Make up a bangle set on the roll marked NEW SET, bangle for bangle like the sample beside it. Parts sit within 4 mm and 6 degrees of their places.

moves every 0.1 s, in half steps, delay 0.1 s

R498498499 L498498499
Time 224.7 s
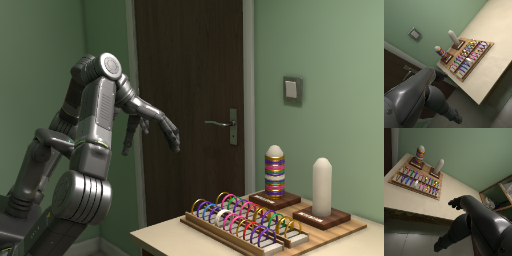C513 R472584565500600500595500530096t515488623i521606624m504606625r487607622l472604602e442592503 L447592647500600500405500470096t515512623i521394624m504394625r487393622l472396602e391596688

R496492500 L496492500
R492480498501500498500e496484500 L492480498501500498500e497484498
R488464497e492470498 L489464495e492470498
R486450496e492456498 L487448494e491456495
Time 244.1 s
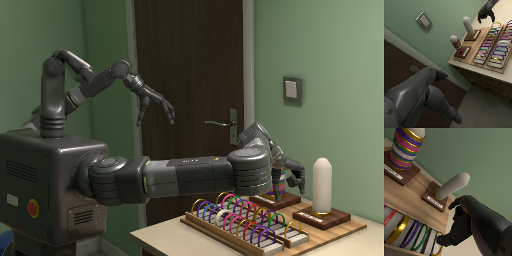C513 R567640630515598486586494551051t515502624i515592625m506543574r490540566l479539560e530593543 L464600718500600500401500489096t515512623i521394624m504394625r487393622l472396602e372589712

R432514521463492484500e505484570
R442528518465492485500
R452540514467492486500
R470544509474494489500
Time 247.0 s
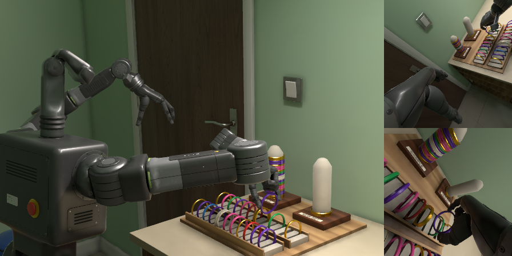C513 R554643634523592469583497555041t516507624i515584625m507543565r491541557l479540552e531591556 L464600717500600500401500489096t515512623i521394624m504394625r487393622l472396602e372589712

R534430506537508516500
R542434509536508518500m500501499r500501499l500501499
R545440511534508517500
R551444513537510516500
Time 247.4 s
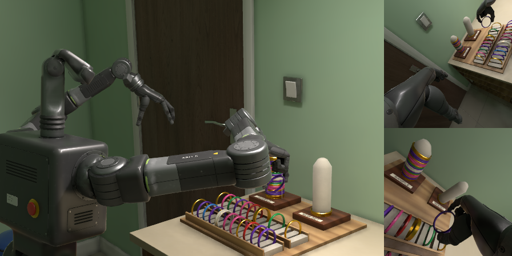C513 R560630636510599493587495549042t516507624i515584625m507545563r490541557l478541552e530590548 L464600718500600500401500489096t515512623i521394624m504394625r487393622l472396602e372589712

R553448514537510516500
R556454516537510516500
R557460518535508515500
R561466520535508515500t499512499r500501499
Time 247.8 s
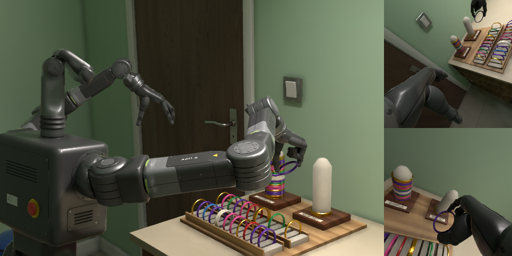C513 R571619640498598518591495541042t516507624i515584625m507545563r490542556l478542551e530590546 L464600717500600500401500489096t515512623i521394624m504394625r487393622l472396602e372589712

R562474523537510516500
R567480522537510516500e505506524
R567490522537510516500e504510526
R567496522537510516500
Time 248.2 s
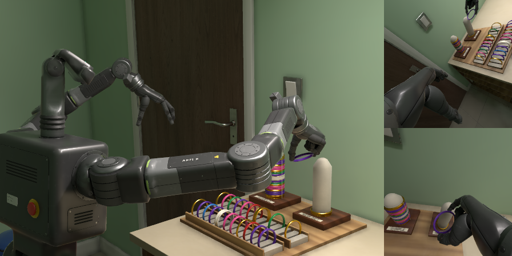C513 R584614646488590542594497534043t514507624i515584625m507545563r490543556l478542551e530592549 L464600717500600500401500489096t515512623i521394624m504394625r487393622l472396602e372589712

R560502522533508514500t501513500
R548506519526508511500
R530506511517506505500
R511502505
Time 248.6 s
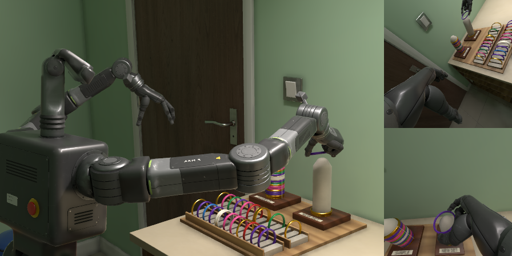C513 R596614651482577561596500529043t514507624i515584625m507545563r490543555l478542551e531595556 L464600717500600500401500489096t515512623i521394624m504394625r487393622l472396602e372589712

hold
R496496500500500500500
hold
hold
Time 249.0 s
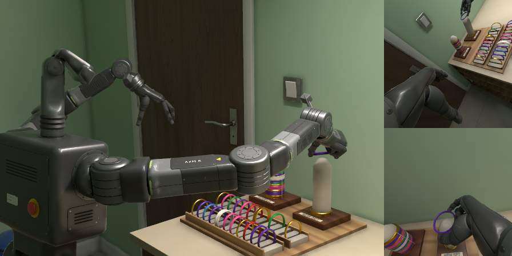C513 R598614652482574564596500527043t514507624i515584625m507545563r490543555l478542551e531596557 L464600717500600500401500489096t515512623i521394624m504394625r487393622l472396602e372589712

hold
hold
R496496500
hold
R496496500
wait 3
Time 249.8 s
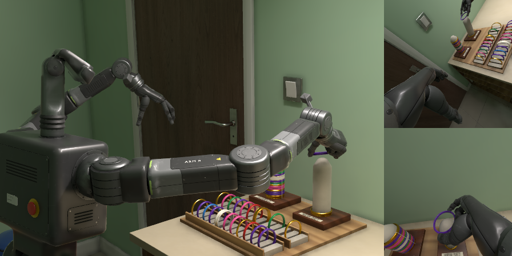C513 R598614652482575564596500527043t514507624i515584625m507545563r490543555l478542551e531596557 L464600717500600500401500489096t515512623i521394624m504394625r487393622l472396602e372589712

R499512497503500499500
R500528496503498497500
R500538496504500500500
R500532496506500501500
R498526495515500505500
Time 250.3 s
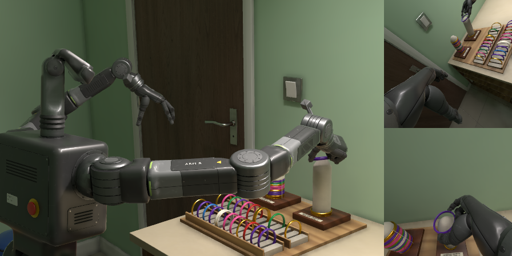C513 R598619652482573565596499528043t515507624i515584625m507545563r490543555l478542551e531599555 L464600717500600500401500489096t515512623i521394624m504394625r487393622l472396602e372589712

R498522490527500507500
R500522491534500508500
R499524493532500507500
R498532495520500504500
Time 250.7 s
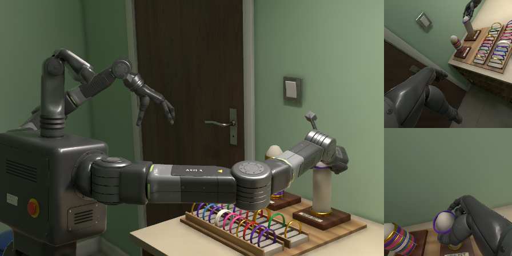C513 R598624651479561576596499528042t515507624i515584625m507545563r490543555l478542551e531605551 L464600717500600500401500489096t515512623i521394624m504394625r487393622l472396602e372589712

R498540499
R497556501502500501500
R496566500
R496578498
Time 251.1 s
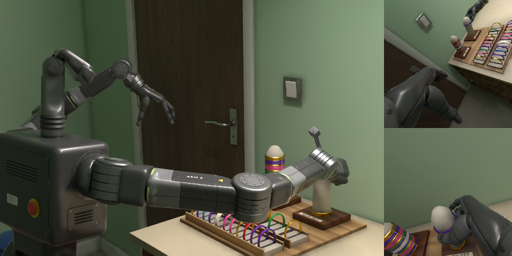C513 R599633651478554581596499527042t515507624i515584625m507545563r490543555l478542551e530612549 L464600717500600500401500489096t515512623i521394624m504394625r487393622l472396602e372589712

R498580499
R497578501
R496566500
R497550501
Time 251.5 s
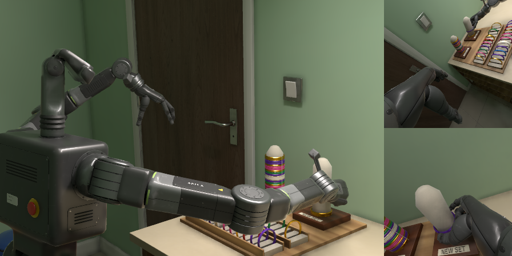C513 R599650651477554581596499528042t515507624i515584625m507545563r490543555l478542551e529620551 L464600717500600500401500489096t515512623i521394624m504394625r487393622l472396602e372589712

R497540501t501509500i500491500
R497524501t500503500i500497500
R496514498t500499500i500501500
Rt500499500
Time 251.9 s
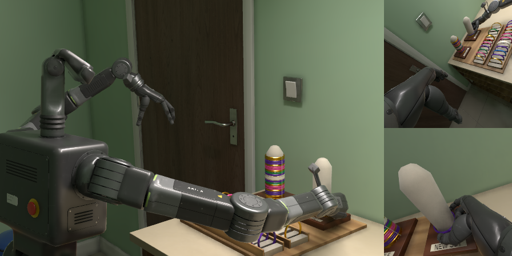C513 R599659651477554581596499528043t515507624i514585625m507545563r490543555l478542551e527625553 L464600717500600500401500489096t515512623i521394624m504394625r487393622l472396602e372589712

Rt500498500i500502500
Rt500498500i500502500
Rt500495500i500506500m500499502r500499502l500499501
Rt500496500m500499505
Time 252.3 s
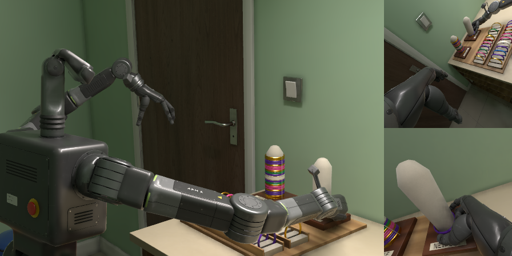C513 R598660651477554581596499527047t515505624i514587625m507545563r490543555l478542551e527626553 L464600717500600500401500489096t515512623i521394624m504394625r487393622l472396602e372589712

Rt500498500m500498507r500500505l501498505
Rm500499507r500499504l500499504
R498496499m500500506r500499507
Rl501498503
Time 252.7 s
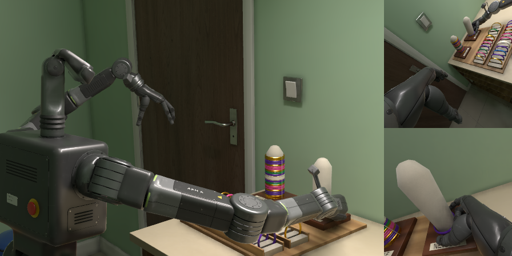C513 R598660651477554581596499527051t515501624i514592625m507543570r490542560l478540555e527626553 L464600717500600500401500489096t515512623i521394624m504394625r487393622l472396602e372589712

Rr500499504l501499503
Rm500500501
hold
Rl500500501
R500492489498500499500l500500501
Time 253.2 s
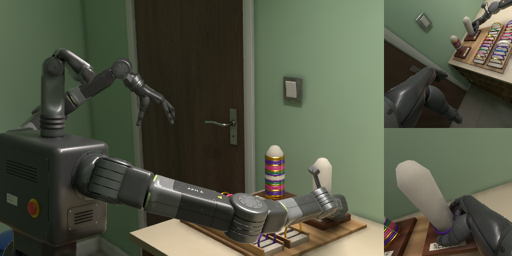C513 R599660651477554581596499527051t515501624i514592625m506543574r490540566l479539558e527626553 L464600717500600500401500489096t515512623i521394624m504394625r487393622l472396602e372589712

R506486470493498497500
R508474451486496492500
R505464439475494487500
R491456435468494484500e508436442
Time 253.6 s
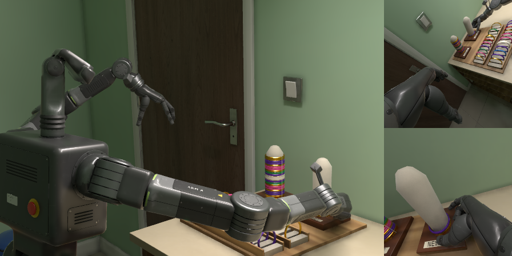C513 R600657644478560577596497529051t515501624i514592625m506543574r490540566l479539559e528623550 L464600717500600500401500489096t515512623i521394624m504394625r487393622l472396602e372589712

R474450441463494484500
R454450451463494484500
R442448462463494484500
R432454475463492484500
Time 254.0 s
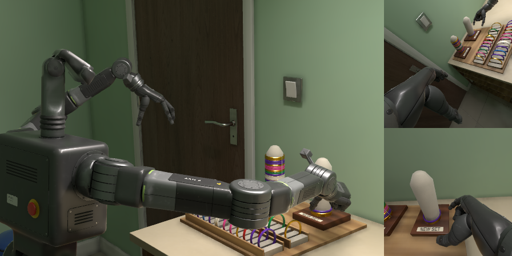C513 R595648632484579559594494534051t515501624i514592625m506543574r490540566l479539559e528610537 L464600717500600500401500489096t515512623i521394624m504394625r487393622l472396602e372589712

R425458491463492484500
R419466511463492484500
R418474528463492484500
R419482541463492484500
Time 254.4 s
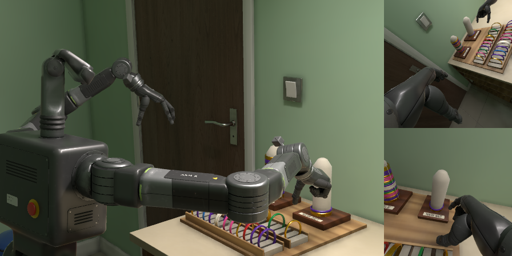C513 R580642630492593536591492540051t515501624i514592625m506543574r490540566l479539559e527604531 L464600717500600500401500489096t515512623i521394624m504394625r487393622l472396602e372589712

R422486549463492484500
R425490552465492485500
R423492556463492484500
R425494552464494482500
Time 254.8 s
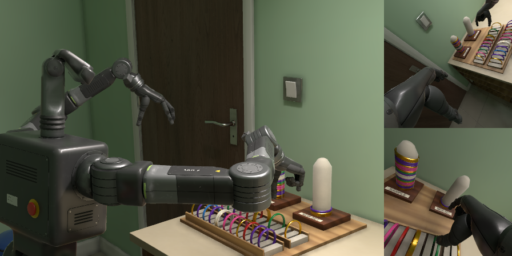C513 R566640638502599512588492547051t515501624i514592625m506543574r490540566l479539559e529601540 L464600718500600500401500489096t515512623i521394624m504394625r487393622l472396602e372589712

R423492556464494482500
R424496554463494484500e502472606
R426496555463494484500e495474611
R428500551463494484500e488478608
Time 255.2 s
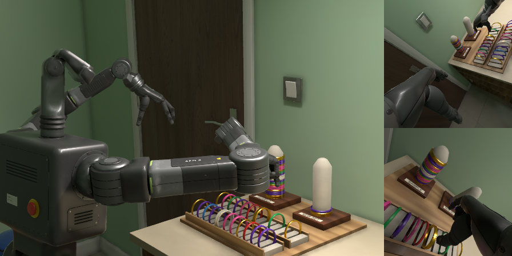C513 R551639648514598487585494552051t515501624i514592625m506543574r490540566l479539559e531598559 L464600718500600500401500489096t515512623i521394624m504394625r487393622l472396602e372589712

R425510552463492484500
R434520547466492483500
R444538539468494484500
R463546525472496488500
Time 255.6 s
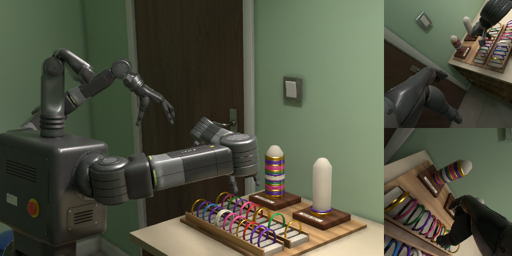C513 R537642658527590465582497557051t515501624i514592625m506543574r490540566l479539559e527594582 L464600718500600500401500489096t515512623i521394624m504394625r487393622l472396602e372589712

R479544513483496493500
R492528503493498497500
R499514497
hold
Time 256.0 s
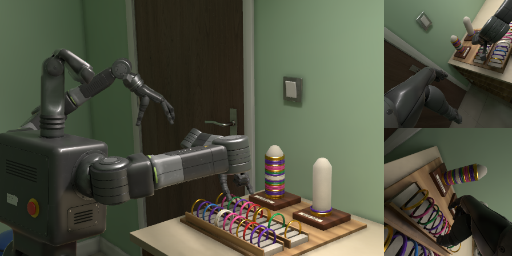C513 R534650660532584456581500559051t515501624i514592625m506543574r490540566l479539559e523597592 L464600718500600500401500489096t515512623i521394624m504394625r487393622l472396602e372589712

hold
hold
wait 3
R502498496
hold
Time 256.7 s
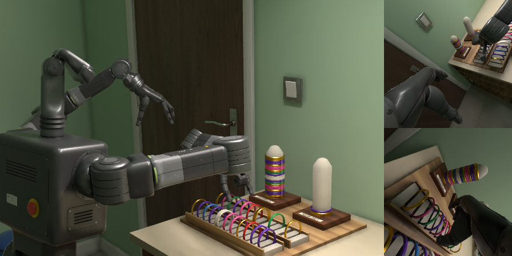C513 R534650660532584456581500559051t515501624i514592625m506543574r490540566l479539559e523597592 L464600718500600500401500489096t515512623i521394624m504394625r487393622l472396602e372589712

hold
hold
R498522499
R498544499t500503500i500497500
R499552497t500508500i500492500
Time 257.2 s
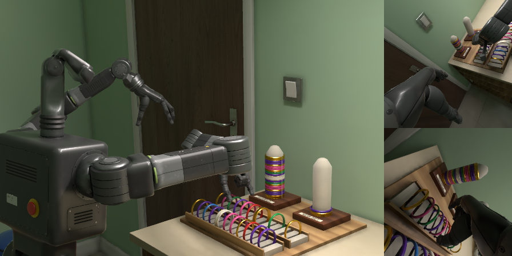C513 R534651660532584456581500559051t515501624i514592625m506543574r490540566l479539559e523598592 L464600718500600500401500489096t515512623i521394624m504394625r487393622l472396602e372589712

R499538497t500512500i500488500
R498522499t500502500i501498500
R498512499t501506500i501494500m500500498r500501499l500501499
Rt503512500i501489500m500500497r500500497l501500497
